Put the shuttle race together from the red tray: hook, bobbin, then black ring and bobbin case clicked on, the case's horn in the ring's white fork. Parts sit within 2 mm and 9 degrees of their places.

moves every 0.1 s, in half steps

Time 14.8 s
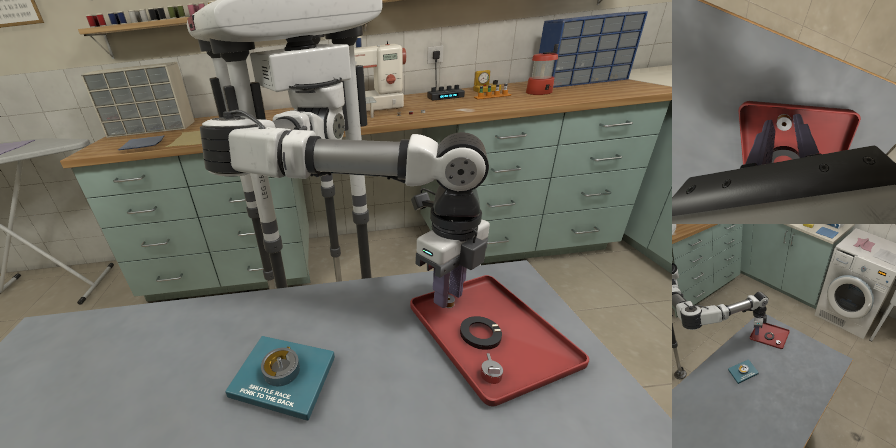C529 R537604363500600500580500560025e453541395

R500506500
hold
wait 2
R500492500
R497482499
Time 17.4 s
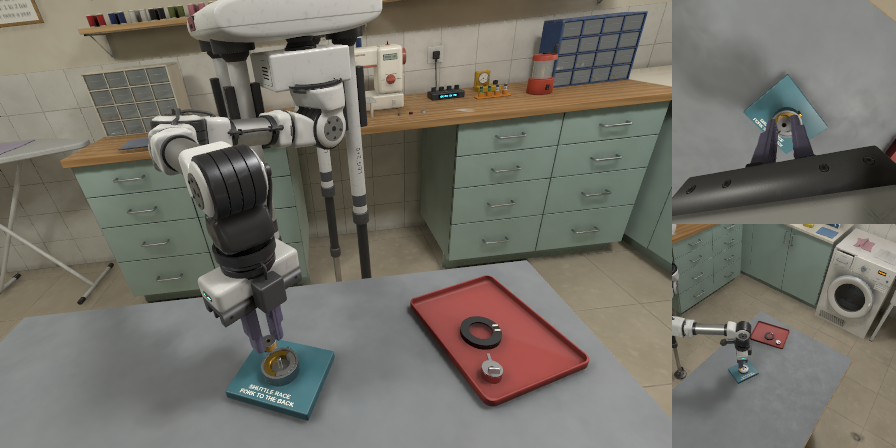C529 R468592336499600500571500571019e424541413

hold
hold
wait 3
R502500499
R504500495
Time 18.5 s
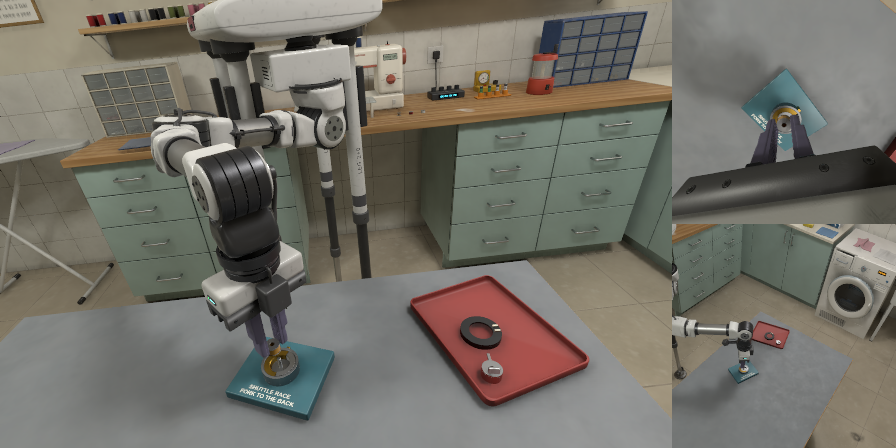C529 R470593334499600500571500571019e426541411

R506504494
R506506494
R506508494
R503510498
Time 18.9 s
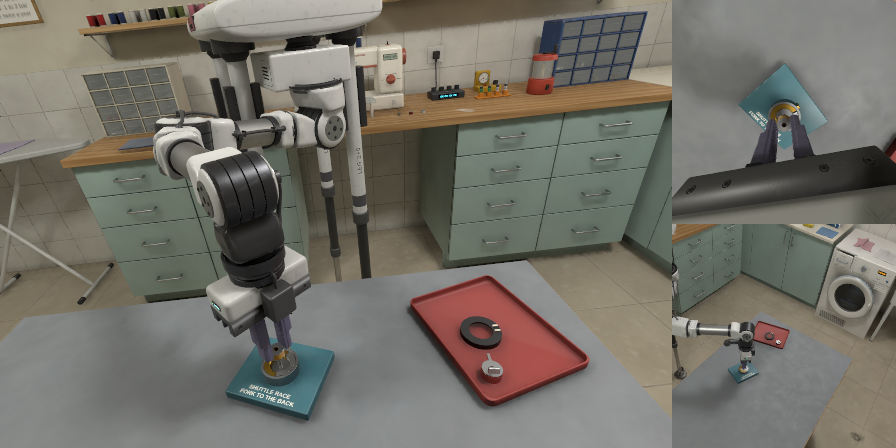C529 R471594333499600500571500570019e427542410

R502510499
R500508500
R500510500
R500510500
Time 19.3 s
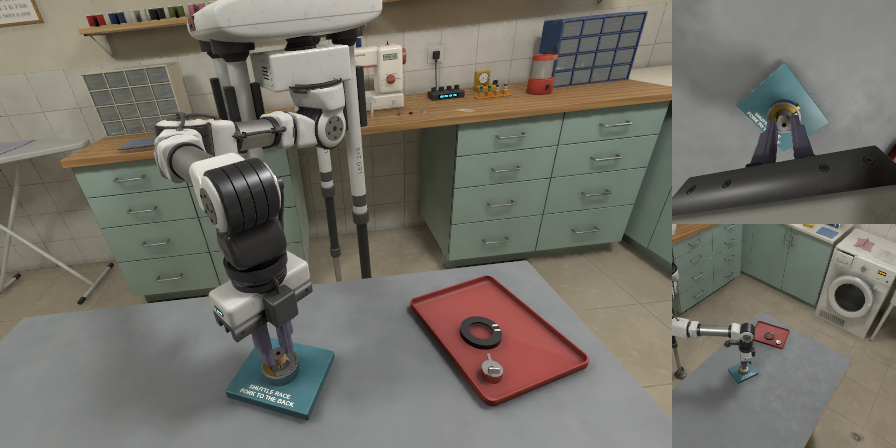C529 R472596333499600500571500570019e427543410

R500512500
R500512500
R500512500
R500510500
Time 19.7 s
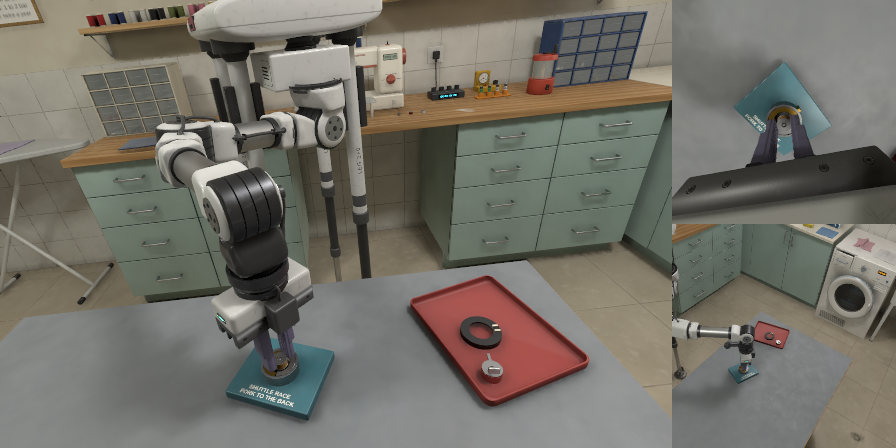C529 R472598333499600500571500570019e427544410

R500508500
hold
hold
R500500500500500500510
R500498500500500500508
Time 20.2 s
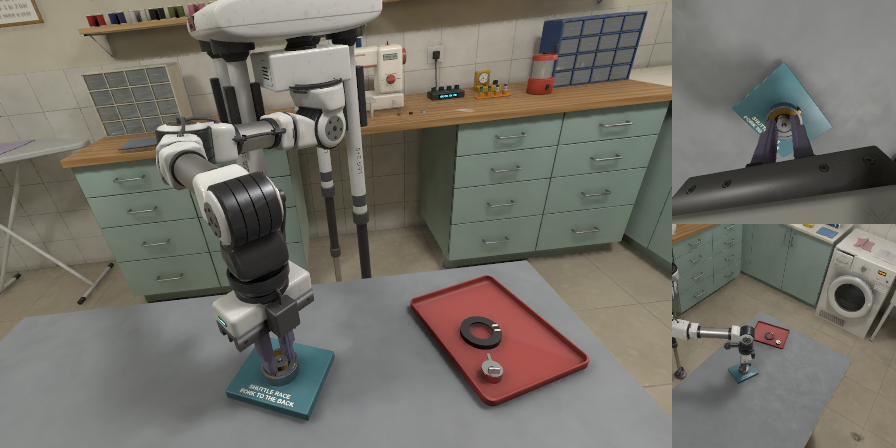C529 R472599333500600500571500570019e427545410

hold
hold
hold
hold
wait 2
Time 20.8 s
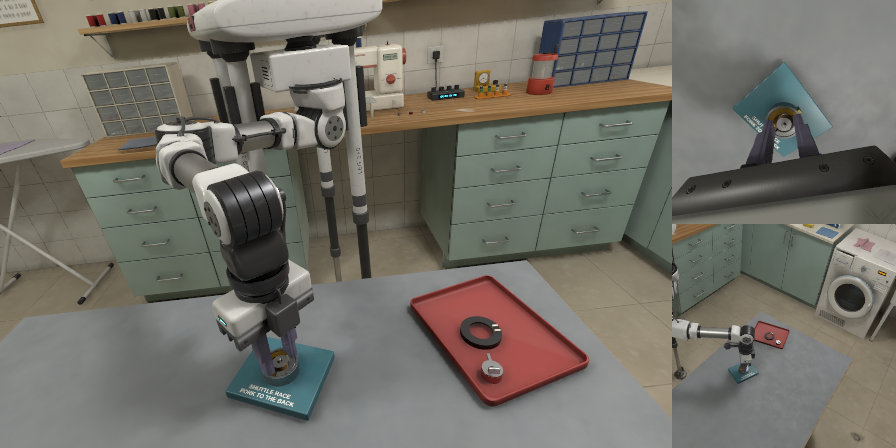C529 R472599333500600500571500570027e427544410

R500492500
R503482501
R508474502500498500500
R520472503500494500537
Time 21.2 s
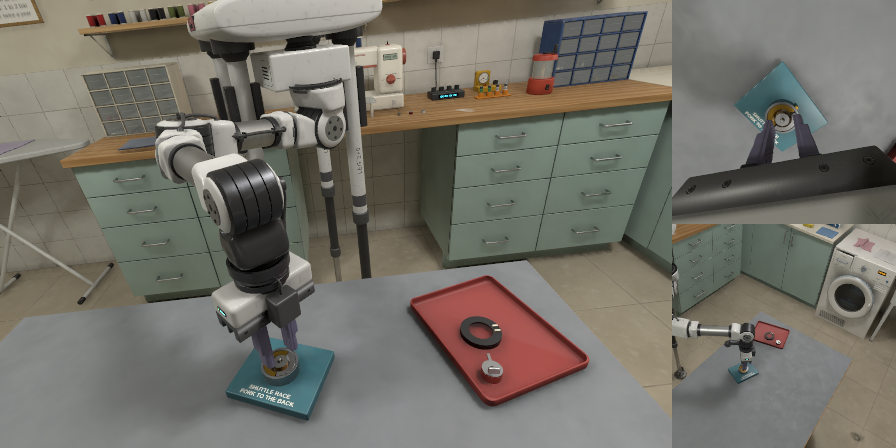C529 R473595333500600500570500571027e427543410

R542480506500486500500
R566490512500480500500
R586496514502474499500
R598498516502470499500
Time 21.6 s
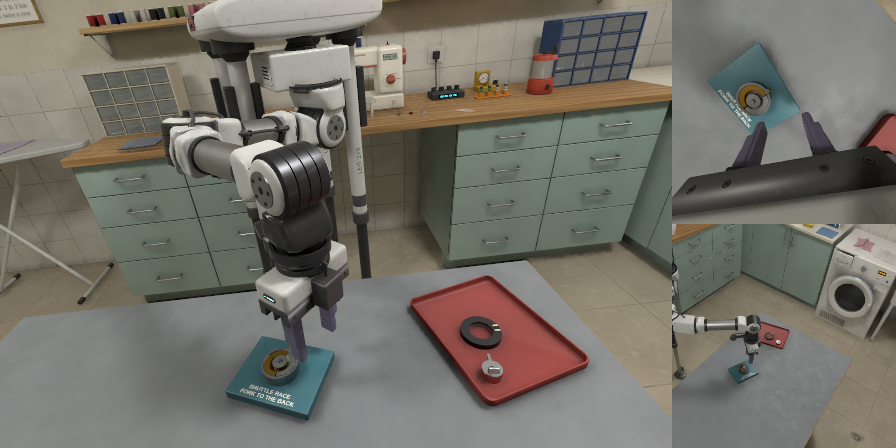C529 R487593336500600500559500581057e432541407

R604500518500468500500
R602500519500468500500
R602500519500468500500
R603500516499468498500
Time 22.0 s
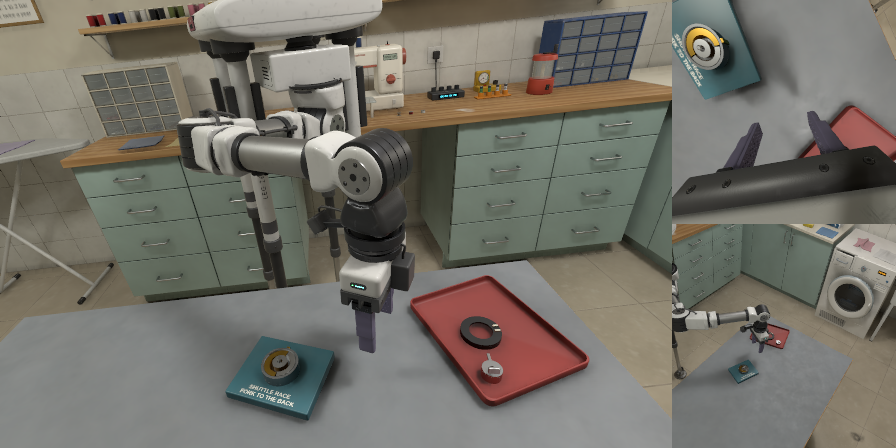C529 R508593339499600500538500592064e442541401

R604500518499468498500
R602500519502470499500
R601500517502470499500
R598502516500470500500
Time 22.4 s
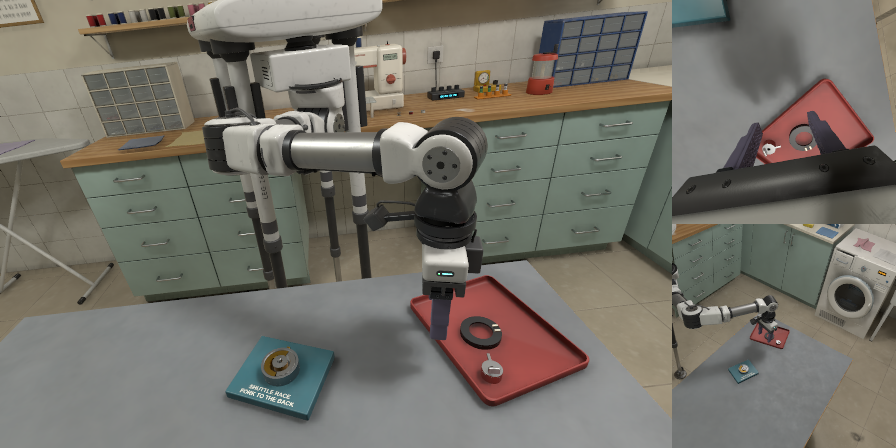C529 R529593343500600501517499599064e455541395

R587506516500474500500
R571510513500478500500
R551516509499484498500
R533522507499490498500
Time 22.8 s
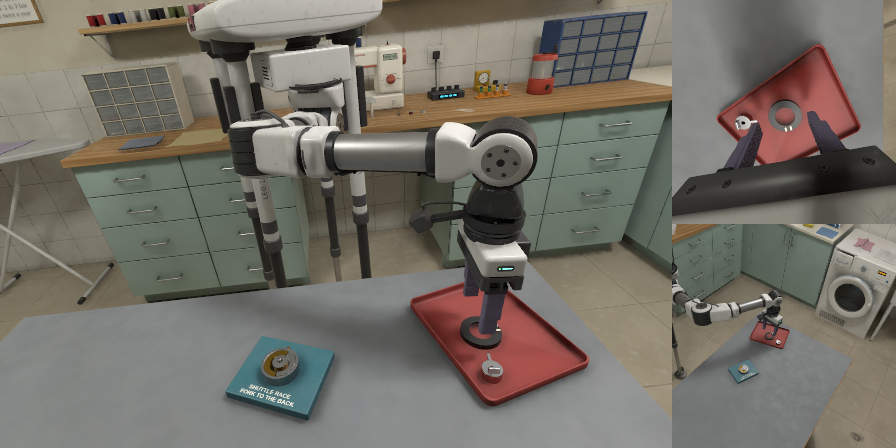C529 R543595345500600500503500600064e466542391

R515518503500494500500
R504512500
hold
hold
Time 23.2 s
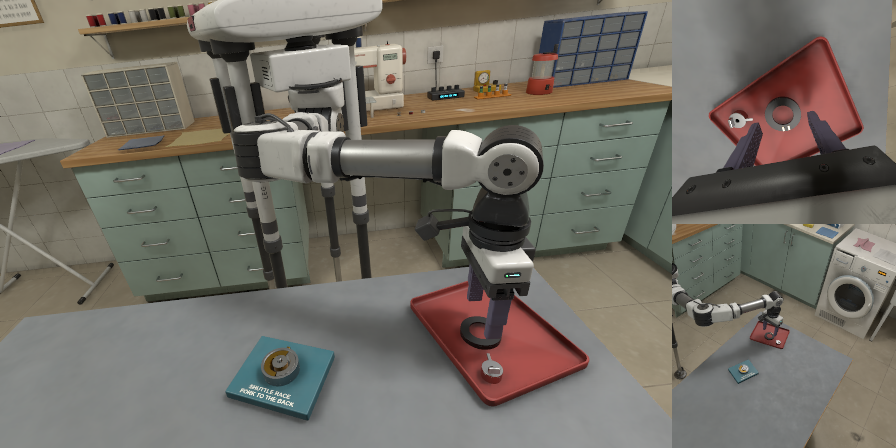C529 R544597346500600500501500600064e467543391

hold
R500506500
R500512500
R499524498
R499530498
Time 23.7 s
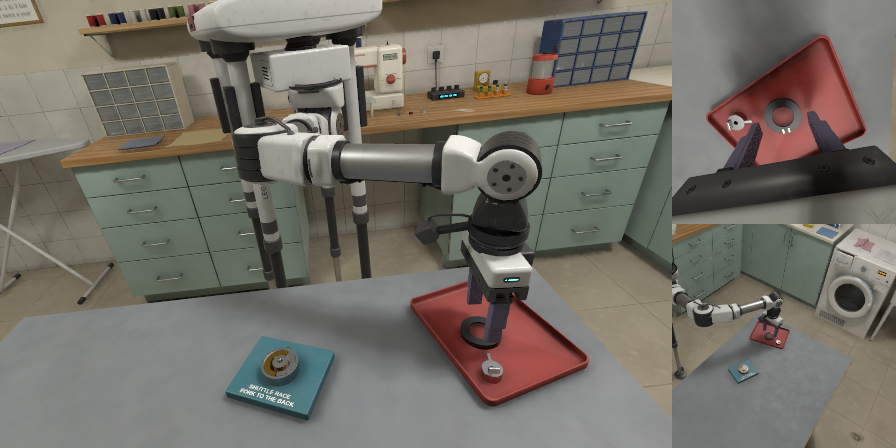C529 R544600345500600500501500600064e467545391

R499532498
R500526500500500500460
R500516500500500500460
R500508500500500500460
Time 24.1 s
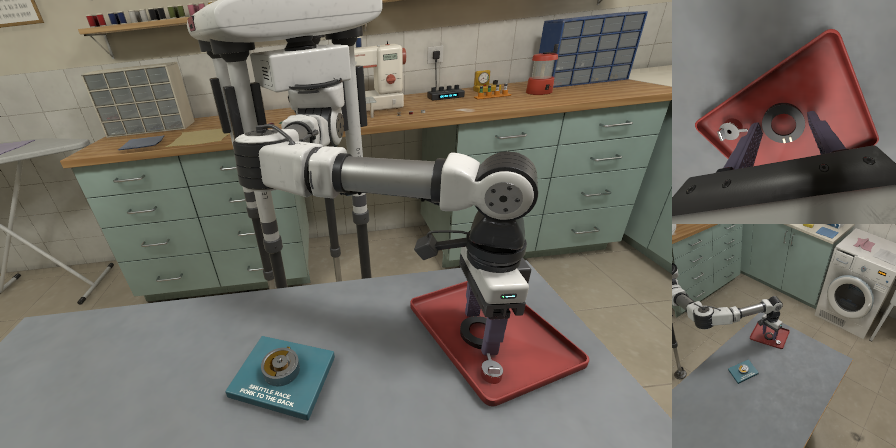C529 R544605345500600500501500600064e467547390

hold
hold
R500500500500500500490
R500500500500500500490
R500500500500500500490
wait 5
R500490500
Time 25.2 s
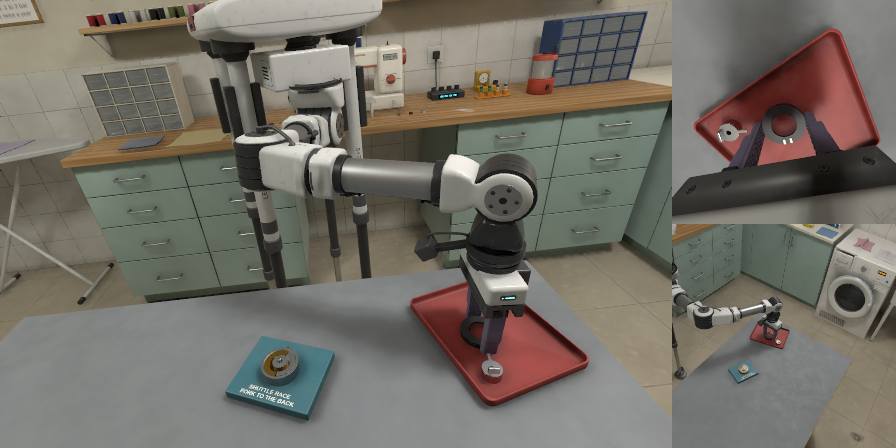C529 R544606345500600500501500600056e467547390

R498478501
R490466499499496498500
R476458495500488500500
R449458487500476500500
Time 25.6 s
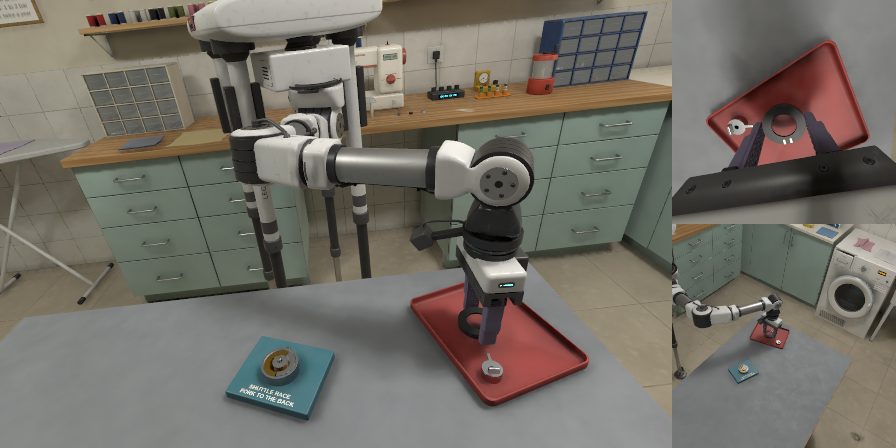C529 R541600345500600500497500600056e465544391

R425462480502464499500
R401476475502454499500
R390490472501448502500e434510521
R386498472501446502500e430512527
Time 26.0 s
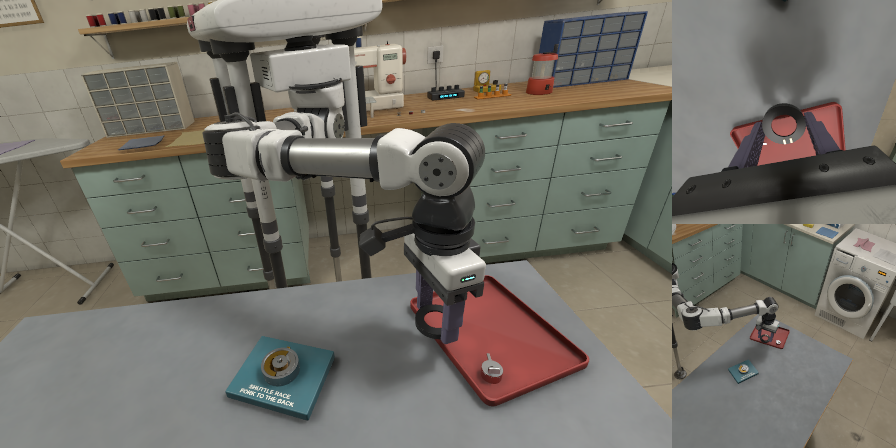C529 R523594340500600500468500595056e453543395

R386500472501444502500e438512525
R383500471500444500500e439504529
R385500470500444500500e445506528
R385502470501444502500
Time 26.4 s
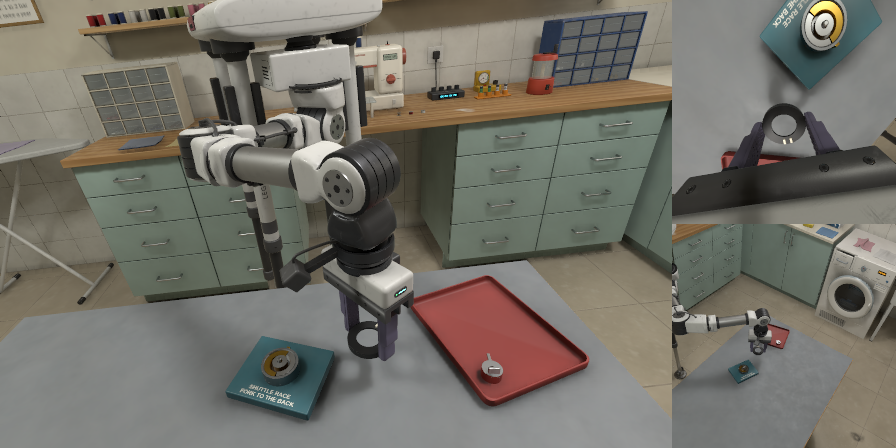C529 R499594334501600499434501575056e440545401

R389500473503446501500
R394500474502450499500
R405500477500454500500
R426500482500462500500
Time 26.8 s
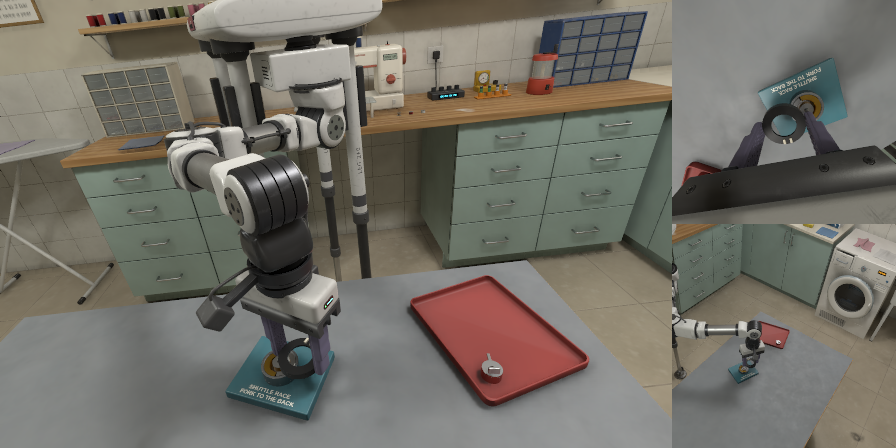C529 R478594329501600500412501547056e433546405

R445500487501472502500
R467500491501484502500
R484500495498492501500
hold
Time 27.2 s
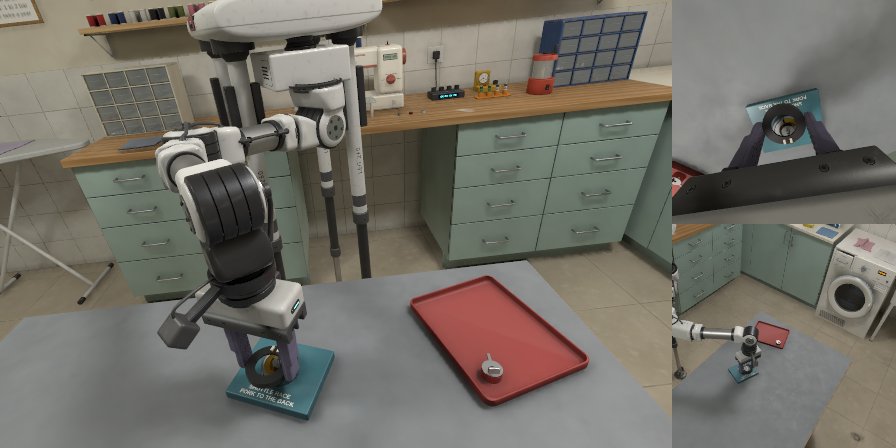C529 R470594327500600500406500534056e431546407

hold
R500500500
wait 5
R504502511
R509504525
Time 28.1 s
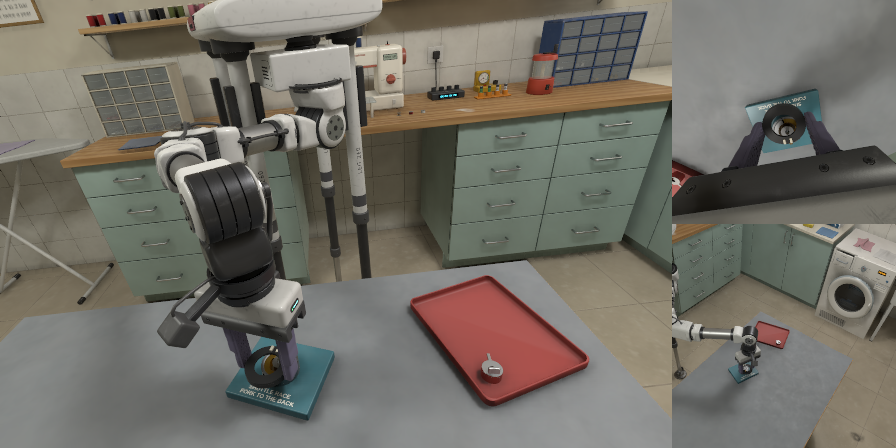C529 R470594327500600499406500534056e430546407

R510510531
R510514526
R506518515502498499500
R503518505
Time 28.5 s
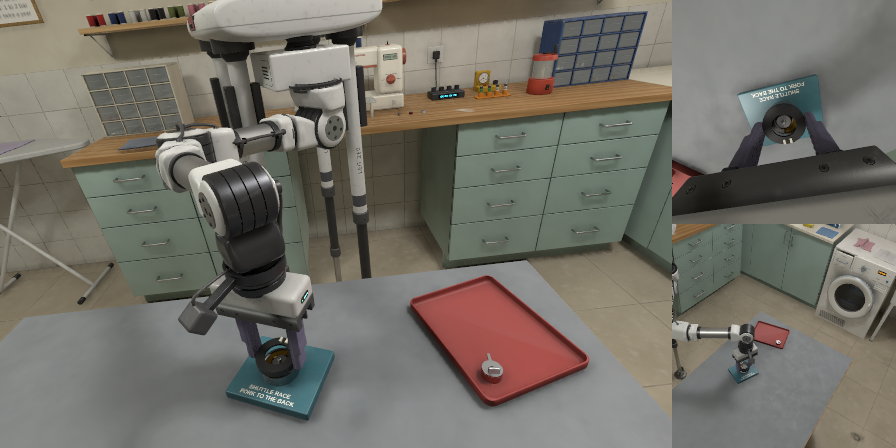C529 R472597333500600499406500533056e427548410

R501516502
R500512500
R500508500
R500506500
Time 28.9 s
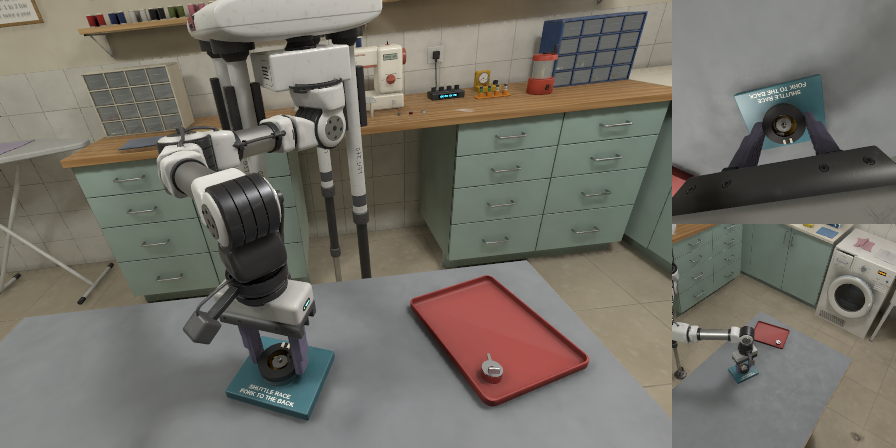C529 R472599333501600500406501533056e427549410

R500504500
hold
hold
R500508500
R500512500
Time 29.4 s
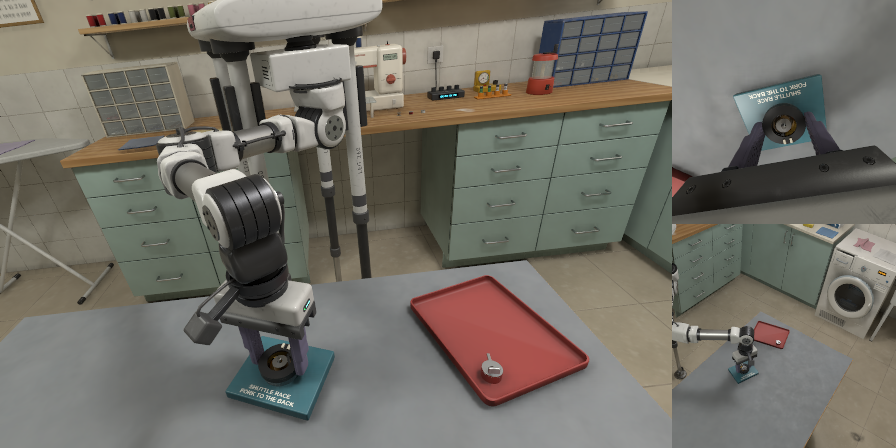C529 R472600333501600500405501533056e426549410

R500516500
R500522500
R501526502
R499532503
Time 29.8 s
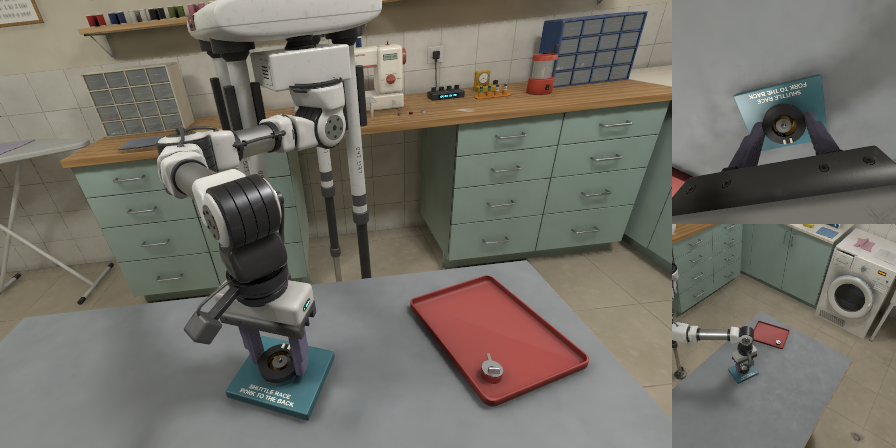C529 R472600333501600499406501533056e426550410

R499538503
R499542503
hold
hold
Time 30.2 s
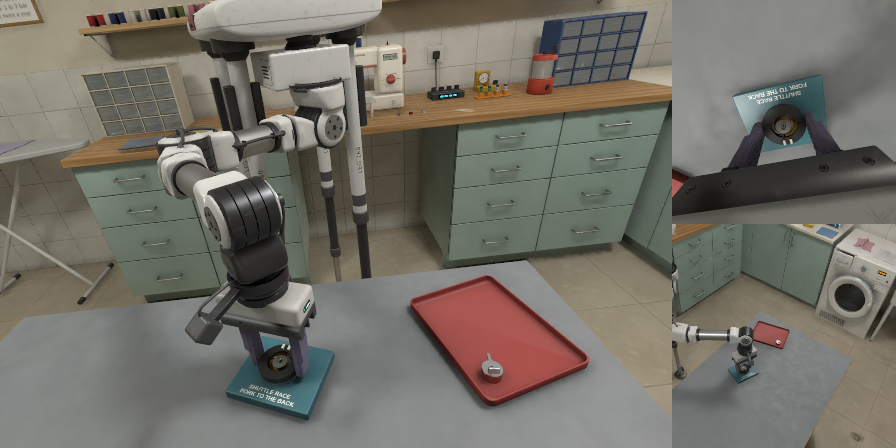C529 R472601333501600498406501533056e426550410

hold
R501526502
R501514502
R500506500
R500498500
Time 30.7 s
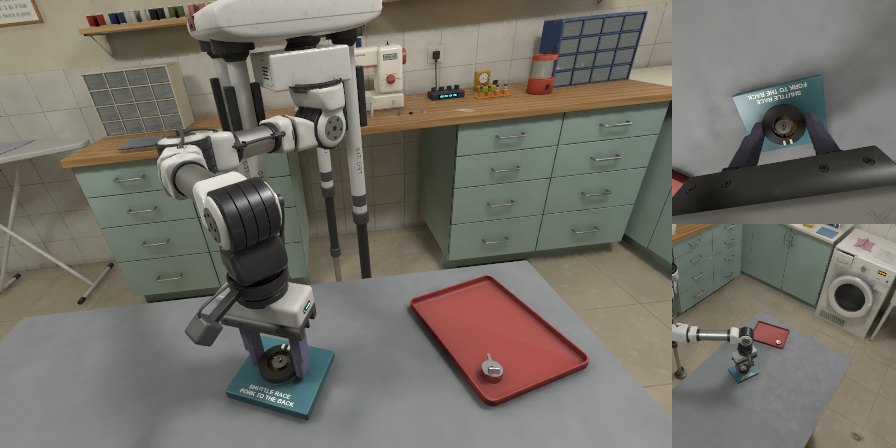C529 R472601333501600499406501533056e426550410

R500496500
R500494500
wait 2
R500496500501500502510
R500500500501500502508
hold
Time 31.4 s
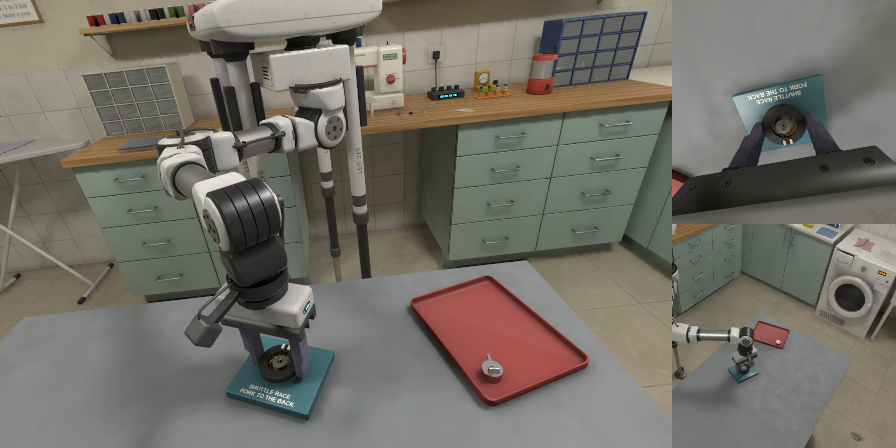C529 R472601333501600500406501533056e426550410

hold
R500502500
hold
hold
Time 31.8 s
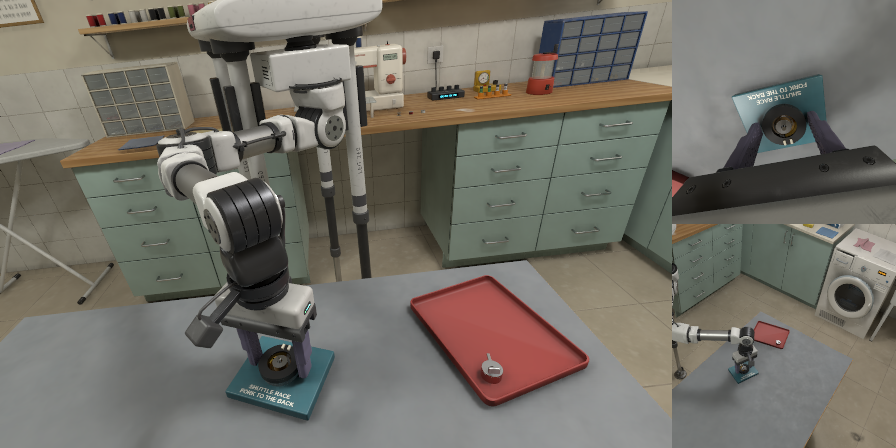C529 R472601333500600500406500533064e427550410

hold
R500492500
R502482499
R511470499
R524466498500498500460
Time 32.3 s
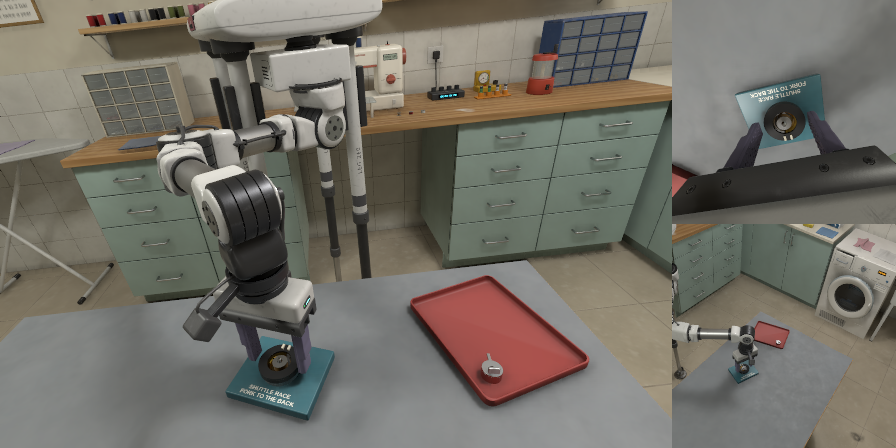C529 R472597333500600500406500533064e427548409

R553472496500496500460
R577482494500494500460
R598492491500492500460
R609496490498492501473
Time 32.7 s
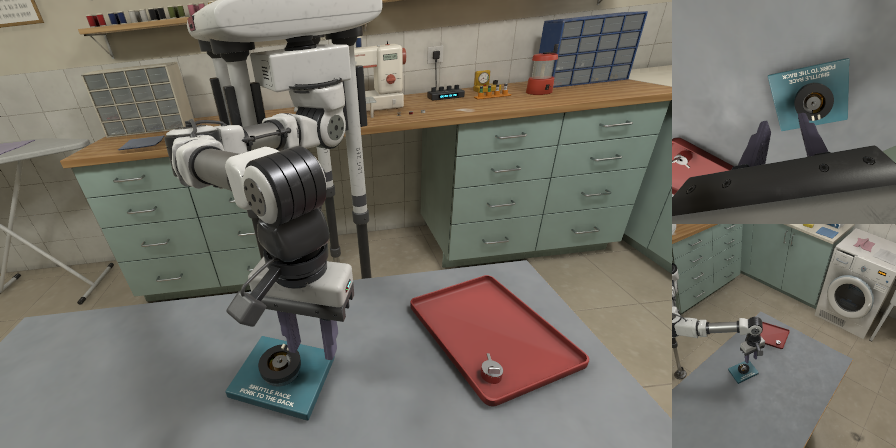C529 R486593331500600500404500529033e435545404

R614500492498490501500
R614500492500490500500
R614502492500490500500
R616500491499492498500
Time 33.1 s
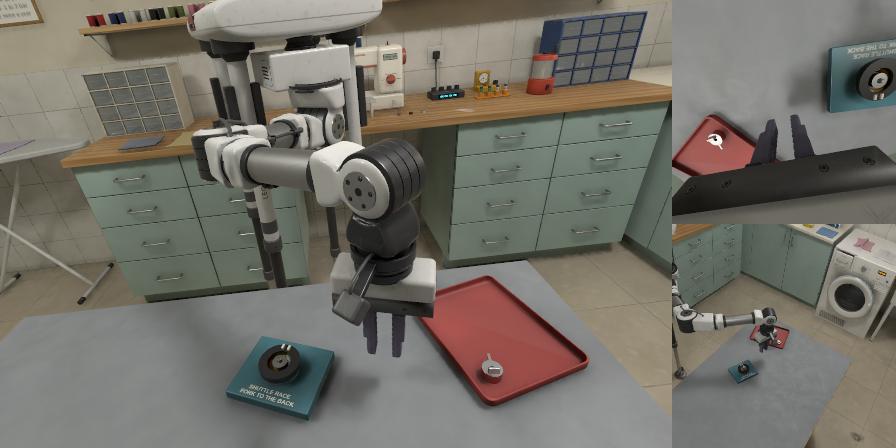C529 R510593330500600500403500522020e451545395

R613500490499492498500
R607500491500490500500
R596504492498490501500
R581506494
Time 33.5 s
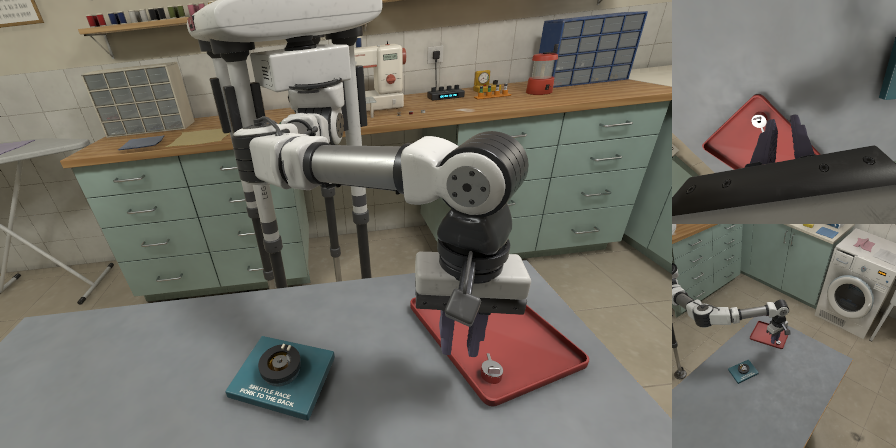C529 R532593328500600500401500516020e469545390

R557512496499496498500
R537514496
R517512497500498500500
R508508498
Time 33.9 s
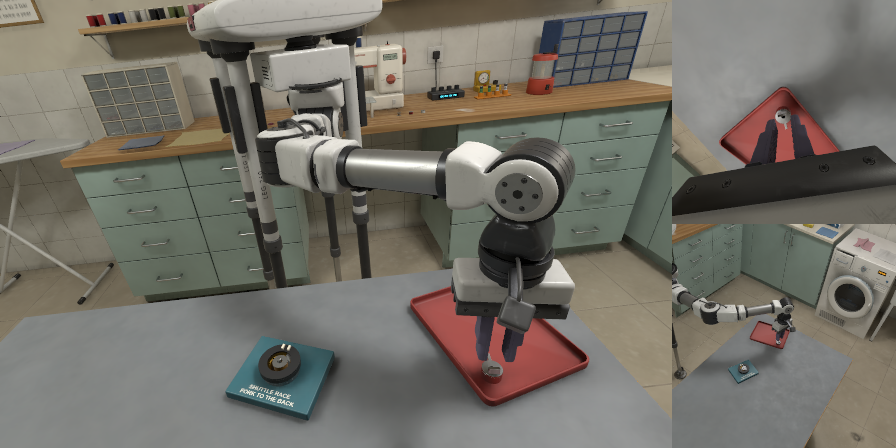C529 R541596327500600500401500514020e477546389

hold
hold
hold
R498504501
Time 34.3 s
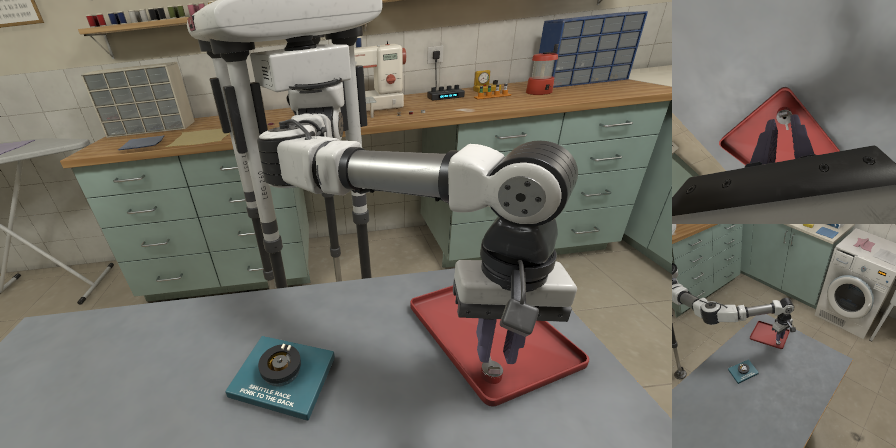C529 R541596327500600500401500514020e477546389

R498510501500498500500
R500518500
R500524500
R500524500
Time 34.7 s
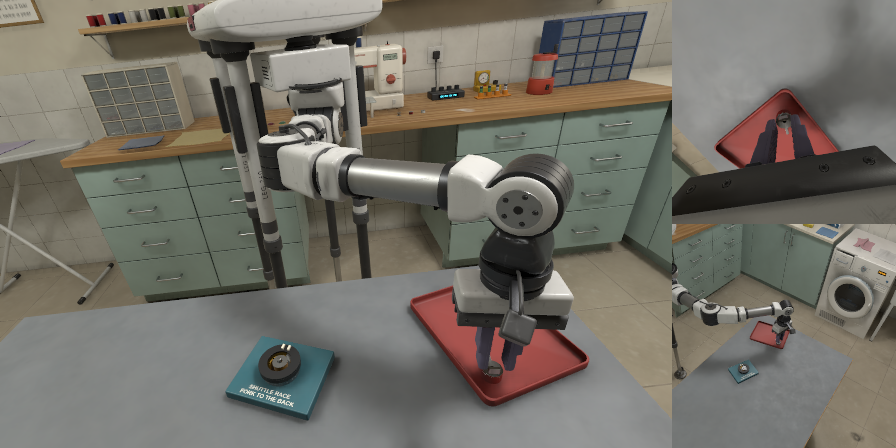C529 R541600327500600500401500513020e477548389

R500520500500500500480
R500512500
R500506500
R500502500
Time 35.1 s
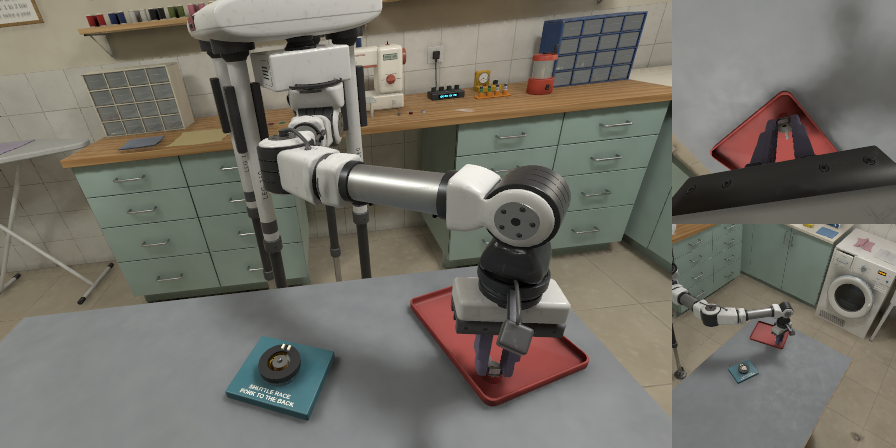C529 R541602327500600500401500513016e476549389

hold
hold
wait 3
R500492500
R498480501
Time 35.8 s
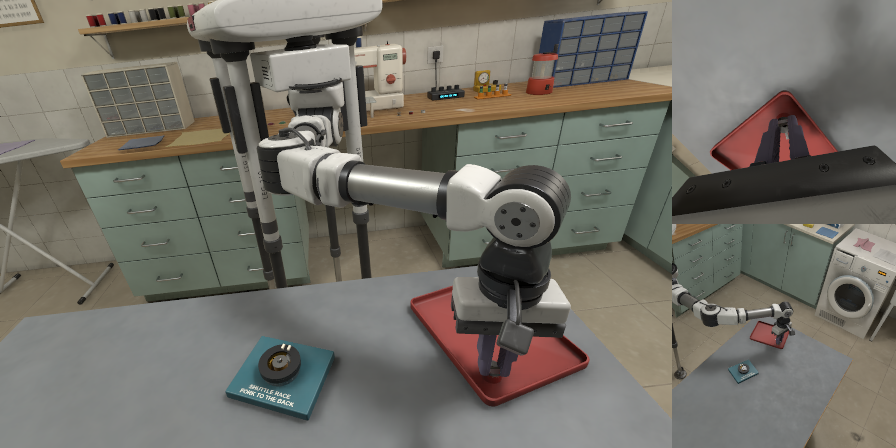C529 R541602327500600500401500513013e477549389

R489466501
R478458501500502500500
R452456499500504500500
R427460500500506500500
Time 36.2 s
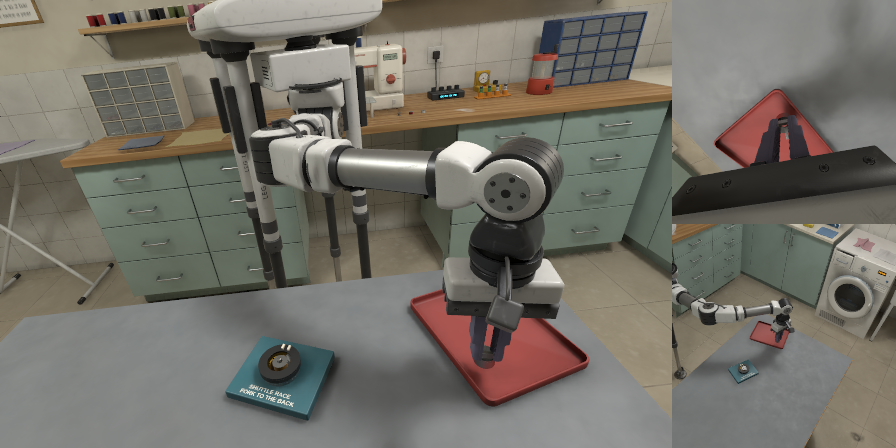C529 R536594327500600500401500514013e473545389

R404474501500506500500
R395488504502508499500
R390498504502508499500e415506524
R392500503500508500500e421510526
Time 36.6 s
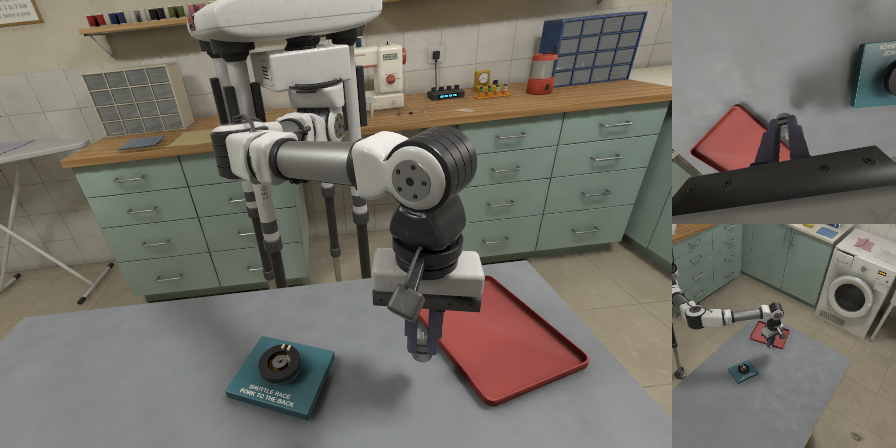C529 R515591327500600500402501519013e456544394

R392500503501508502500
R392500503501508502500
R391502501502508499500
R392500503500508500500
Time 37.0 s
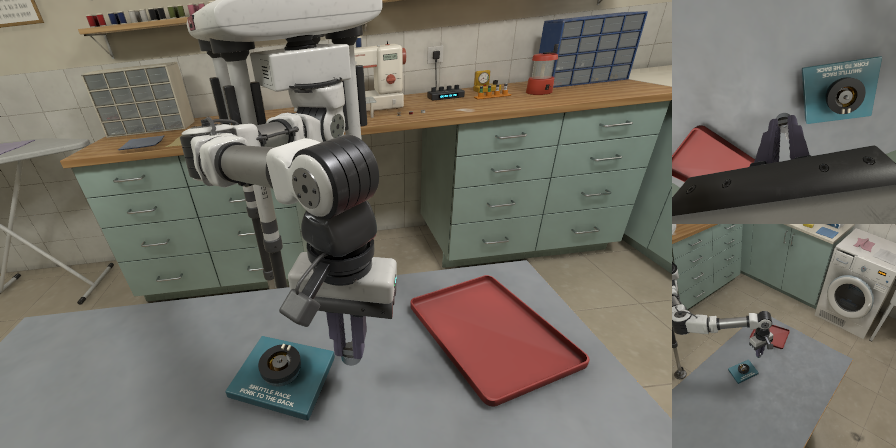C529 R493591328500600500403500525013e441545400

R399500503500508500500
R410500502500508500500
R429500500
R448500501501504502500
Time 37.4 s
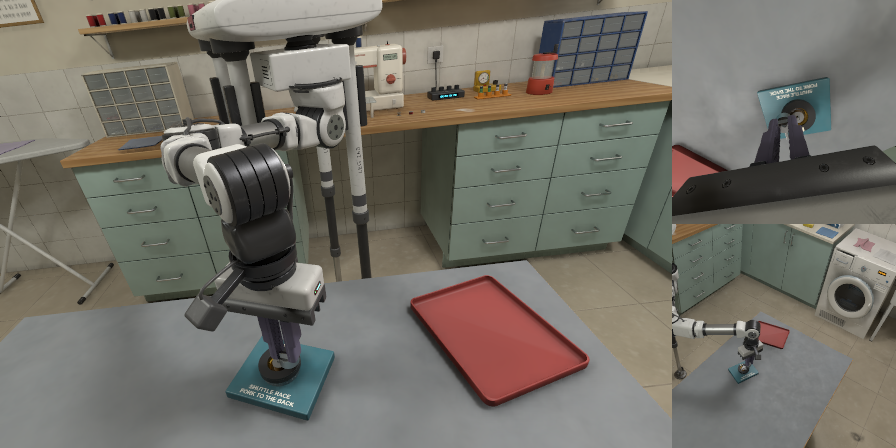C529 R474591328501600500404501530013e432545406

R470500500
R484500500
hold
hold
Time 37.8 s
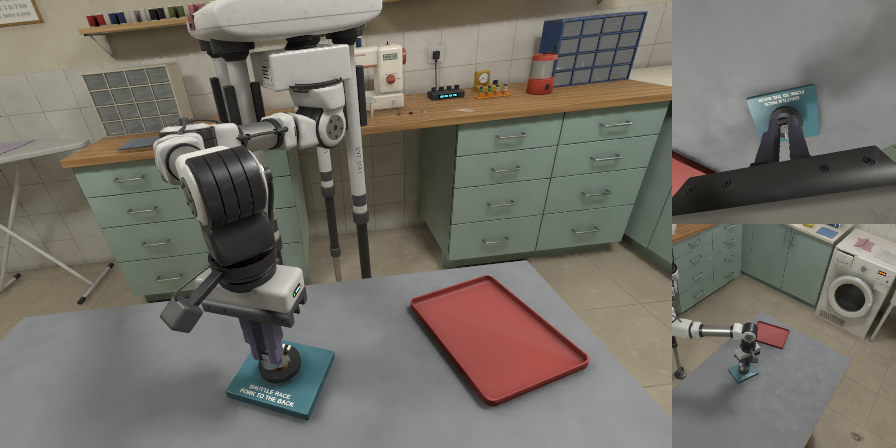C529 R470591329500600500405500531013e430545407

hold
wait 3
R501500502
R504502507
R503502510
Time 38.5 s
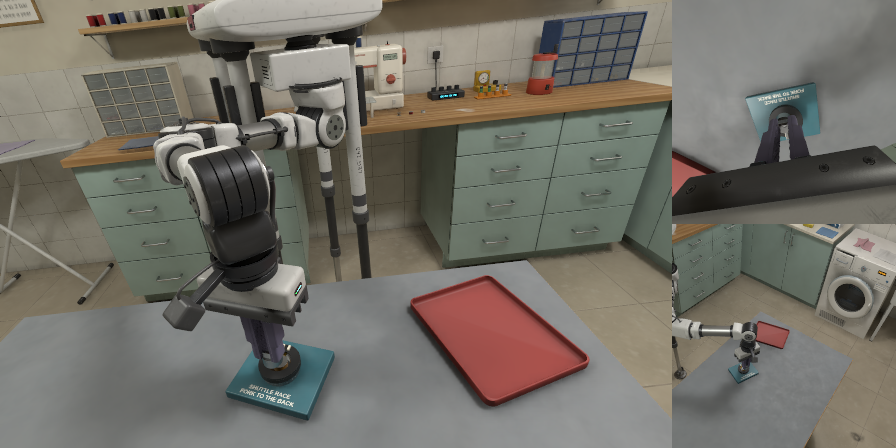C529 R471591329500600500405500530013e430545408

R504502511
R505504509
R505506509
R502508508
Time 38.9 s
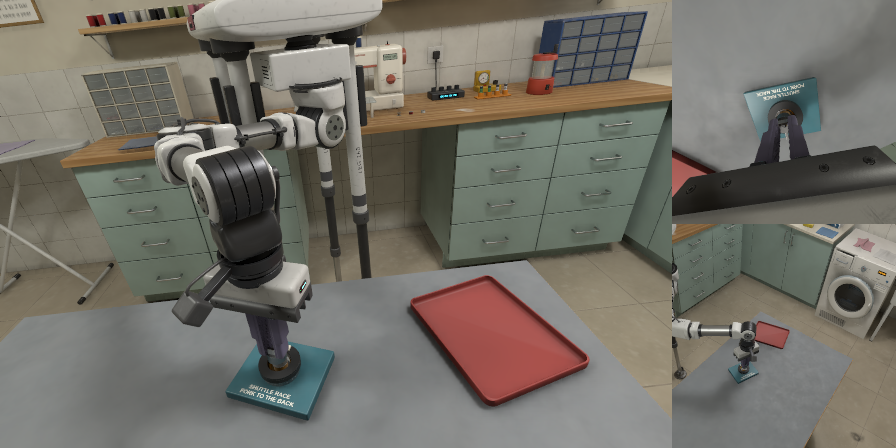C529 R471592331500600500405500530013e429545409

R501510506
R502510503
R501510502
R500510500
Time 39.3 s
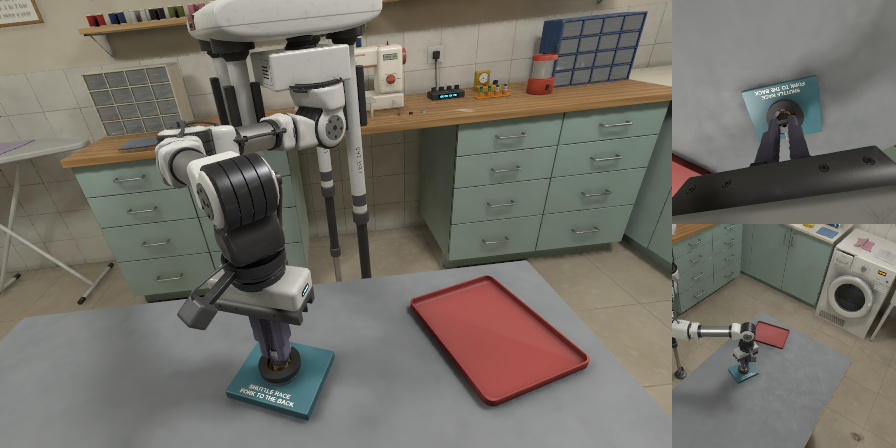C529 R472594332500600500405500530013e428546409

R500510500
R500510500
R500512500
R500514500
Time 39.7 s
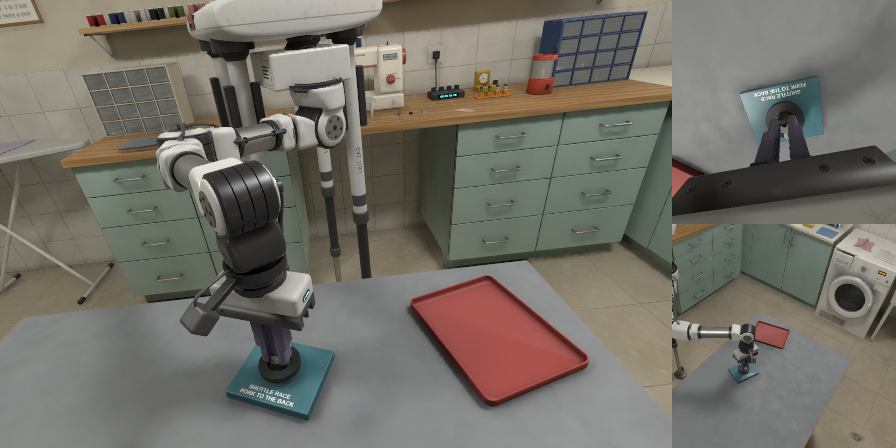C529 R472596332500600500405500531013e428547409

R500512500
R500510500
hold
hold
R500508500
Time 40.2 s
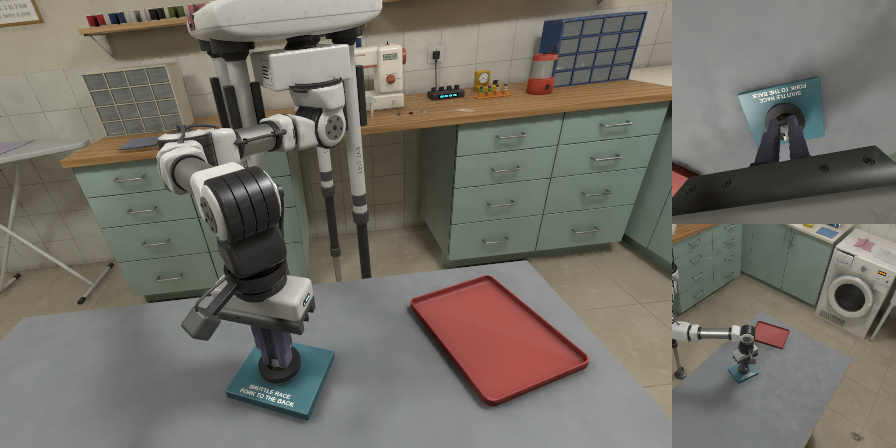C529 R472597332500600500405500531013e427548409

R500514500
R501518502
R501524502
R501528502
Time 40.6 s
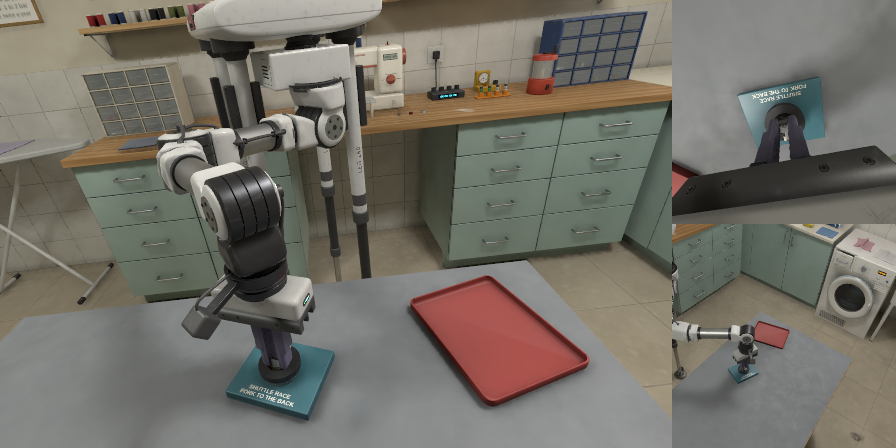C529 R471597332500600499405500531013e427548409

R501532502
R501536502
R501540502
R501542502
hold
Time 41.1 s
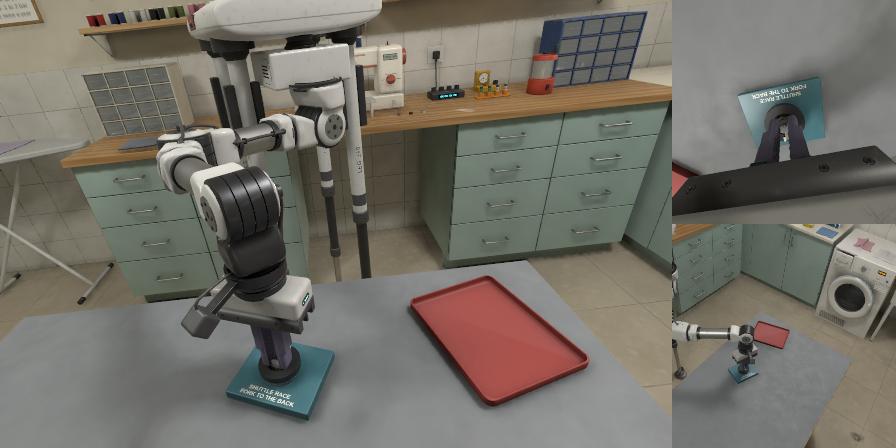C529 R471598332500600498405501531013e427548409

hold
R501530502
R501518502
R501508502
R501498502
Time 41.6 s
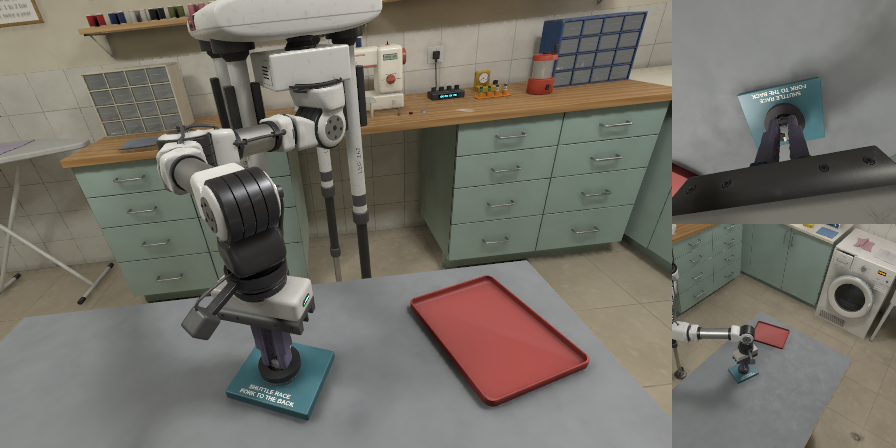C529 R471597332500600499405500531013e427548409

R501496502
R502494499
hold
hold
